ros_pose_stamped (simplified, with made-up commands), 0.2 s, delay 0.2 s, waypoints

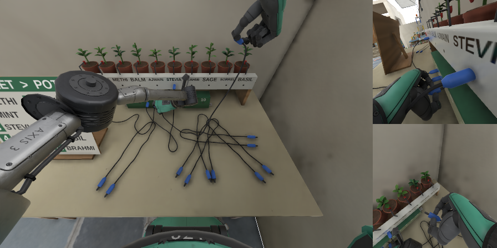R 562 -153 355, 26 48 -84, 44 -83 -34, 2, tips 19 33 107, 18 56 109, 7 45 63, -10 43 56, -22 42 51. L 631 124 30, 41 19 -89, 5 -98 -19, 1, tips 18 -36 106, 18 -60 107, 7 -45 63, -10 -43 56, -23 -42 50. Base. Head 0 43. Camera 136 0 492, 64 0 -77, 0 -100 0
right_pose: {position: {x: 0.5624, y: -0.1525, z: 0.3549}, orientation: {x: -0.939, y: -0.192, z: -0.183, w: 0.220}}
right_gripper: {position: 0.0021}
right_thumb: {thumb_x: 0.0190, thumb_y: 0.0331, thumb_z: 0.1072}
right_index: {index_x: 0.0185, index_y: 0.0558, index_z: 0.1090}
right_middle: {middle_x: 0.0066, middle_y: 0.0447, middle_z: 0.0627}
right_ring: {ring_x: -0.0098, ring_y: 0.0426, ring_z: 0.0562}
right_little: {little_x: -0.0220, little_y: 0.0422, little_z: 0.0511}
left_pose: {position: {x: 0.6312, y: 0.1240, z: 0.0299}, orientation: {x: -0.972, y: -0.003, z: -0.213, w: 0.099}}
left_gripper: {position: 0.0014}
left_thumb: {thumb_x: 0.0181, thumb_y: -0.0357, thumb_z: 0.1060}
left_index: {index_x: 0.0182, index_y: -0.0595, index_z: 0.1073}
left_middle: {middle_x: 0.0065, middle_y: -0.0448, middle_z: 0.0626}
left_ring: {ring_x: -0.0100, ring_y: -0.0432, ring_z: 0.0558}
left_little: {little_x: -0.0225, little_y: -0.0422, little_z: 0.0502}
base: {forward: 0.0000, left: 0.0000, turn_left: 0.000}
head: {pan: 0.001, tilt: 0.750}

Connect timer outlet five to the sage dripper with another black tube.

right_pose: {position: {x: 0.5624, y: -0.1534, z: 0.3554}, orientation: {x: -0.939, y: -0.193, z: -0.181, w: 0.220}}
right_gripper: {position: 0.0000}
right_thumb: {thumb_x: 0.0196, thumb_y: 0.0460, thumb_z: 0.1003}
right_index: {index_x: 0.0215, index_y: 0.0444, index_z: 0.1018}
right_middle: {middle_x: 0.0066, middle_y: 0.0456, middle_z: 0.0628}
right_ring: {ring_x: -0.0099, ring_y: 0.0426, ring_z: 0.0563}
right_little: {little_x: -0.0215, little_y: 0.0419, little_z: 0.0508}
left_pose: {position: {x: 0.6345, y: 0.1229, z: 0.0305}, orientation: {x: -0.972, y: -0.003, z: -0.214, w: 0.099}}
left_gripper: {position: 0.0000}
left_thumb: {thumb_x: 0.0182, thumb_y: -0.0407, thumb_z: 0.1040}
left_index: {index_x: 0.0192, index_y: -0.0542, index_z: 0.1045}
left_middle: {middle_x: 0.0065, middle_y: -0.0448, middle_z: 0.0627}
left_ring: {ring_x: -0.0101, ring_y: -0.0432, ring_z: 0.0559}
left_little: {little_x: -0.0222, little_y: -0.0422, little_z: 0.0502}
base: {forward: 0.0004, left: -0.0002, turn_left: 0.001}
